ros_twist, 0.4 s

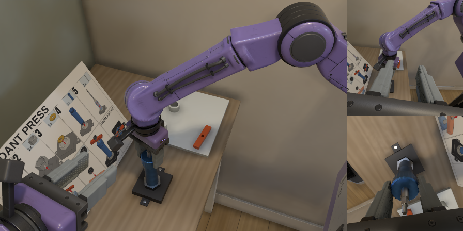R 555 -28 148, 0 0 -100, 98 -18 0, 45. L 495 198 441, 0 -95 -31, -100 0 0, 42. Base. Camera 256 383 871, 32 -58 -74, -88 -48 -1

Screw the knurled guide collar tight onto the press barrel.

right_twist: {linear: {x: 0.000, y: 0.000, z: 0.000}, angular: {x: 0.00, y: 0.00, z: -0.01}}
right_gripper: {position: 0.060}
left_twist: {linear: {x: 0.000, y: 0.000, z: 0.000}, angular: {x: 0.00, y: 0.00, z: 0.00}}
left_gripper: {position: 0.042}
cmd_vel: {linear: {x: 0.000, y: 0.000}, angular: {z: 0.000}}
